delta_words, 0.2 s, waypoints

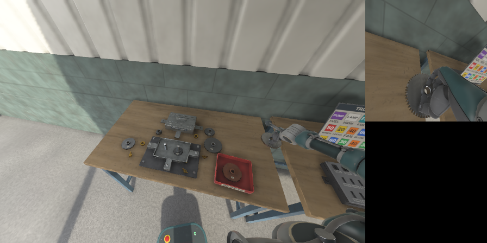R 536 621 424, -4 100 7, 65 -2 76, 14, tips 17 26 108, 17 66 109, 6 45 62, -10 43 56, -22 42 51. Base. Head -8 47. Camera 1569, 0 73 68, 100 0 0

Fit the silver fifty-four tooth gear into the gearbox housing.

R right 1 up 2 tipaway 0 close 14t501526485i506474482m500500500r499500500l500500500 B531549442
